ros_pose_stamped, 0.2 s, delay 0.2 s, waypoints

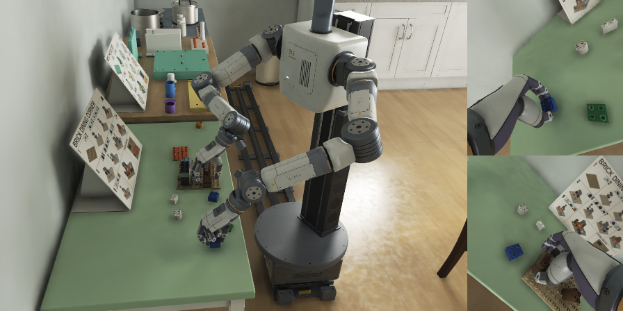R 536 25 51, 2 0 -100, 97 -24 2, 53, tips 15 13 124, 24 81 125, 6 81 125, -10 41 66, -22 39 59. L 668 291 37, 0 0 -100, -92 39 0, 26, tips 14 -25 124, 23 -66 125, 7 -66 126, -10 -43 56, -22 -42 50. Base. Camera 1144 1085 918, -47 -70 -53, -84 55 3
right_pose: {position: {x: 0.5361, y: 0.0250, z: 0.0513}, orientation: {x: 0.788, y: 0.615, z: 0.009, w: 0.008}}
right_gripper: {position: 0.0528}
right_thumb: {thumb_x: 0.0152, thumb_y: 0.0128, thumb_z: 0.1242}
right_index: {index_x: 0.0240, index_y: 0.0807, index_z: 0.1252}
right_middle: {middle_x: 0.0065, middle_y: 0.0806, middle_z: 0.1248}
right_ring: {ring_x: -0.0099, ring_y: 0.0411, ring_z: 0.0655}
right_little: {little_x: -0.0216, little_y: 0.0390, little_z: 0.0593}
left_pose: {position: {x: 0.6681, y: 0.2908, z: 0.0366}, orientation: {x: -0.551, y: 0.835, z: 0.000, w: 0.002}}
left_gripper: {position: 0.0260}
left_thumb: {thumb_x: 0.0140, thumb_y: -0.0251, thumb_z: 0.1241}
left_index: {index_x: 0.0232, index_y: -0.0657, index_z: 0.1249}
left_middle: {middle_x: 0.0065, middle_y: -0.0663, middle_z: 0.1257}
left_ring: {ring_x: -0.0104, ring_y: -0.0432, ring_z: 0.0555}
left_little: {little_x: -0.0219, little_y: -0.0419, little_z: 0.0505}
base: {forward: 0.0000, left: 0.0000, turn_left: 0.000}

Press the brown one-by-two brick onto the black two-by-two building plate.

right_pose: {position: {x: 0.5359, y: 0.0248, z: 0.0713}, orientation: {x: 0.788, y: 0.615, z: 0.009, w: 0.008}}
right_gripper: {position: 0.0534}
right_thumb: {thumb_x: 0.0152, thumb_y: 0.0126, thumb_z: 0.1242}
right_index: {index_x: 0.0239, index_y: 0.0802, index_z: 0.1252}
right_middle: {middle_x: 0.0065, middle_y: 0.0812, middle_z: 0.1247}
right_ring: {ring_x: -0.0099, ring_y: 0.0402, ring_z: 0.0657}
right_little: {little_x: -0.0210, little_y: 0.0390, little_z: 0.0583}
left_pose: {position: {x: 0.6499, y: 0.2477, z: 0.0618}, orientation: {x: -0.547, y: 0.837, z: -0.002, w: -0.002}}
left_gripper: {position: 0.0117}
left_thumb: {thumb_x: 0.0156, thumb_y: -0.0491, thumb_z: 0.1164}
left_index: {index_x: 0.0218, index_y: -0.0540, index_z: 0.1212}
left_middle: {middle_x: 0.0055, middle_y: -0.0555, middle_z: 0.1204}
left_ring: {ring_x: -0.0101, ring_y: -0.0426, ring_z: 0.0556}
left_little: {little_x: -0.0215, little_y: -0.0418, little_z: 0.0504}
base: {forward: 0.0001, left: 0.0000, turn_left: 0.000}
